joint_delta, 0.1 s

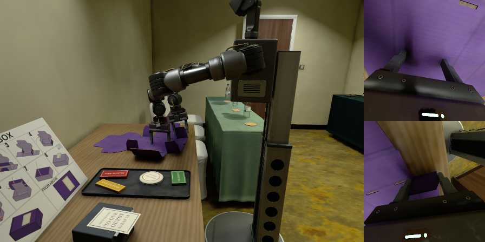R joints 79 19 -107 99 -65 1 80, 413 -100 864, -24 15 -96, -97 -1 24, 66. L joints 75 3 -103 73 -69 -10 69, 513 26 835, 0 -6 -100, 100 0 0, 89. Torso joints 816. Base. Camera 146 1204 1299, 19 -95 -26, -98 -20 1

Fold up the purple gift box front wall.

R503469498380468643431490 L494502497496508498493501 B500500500
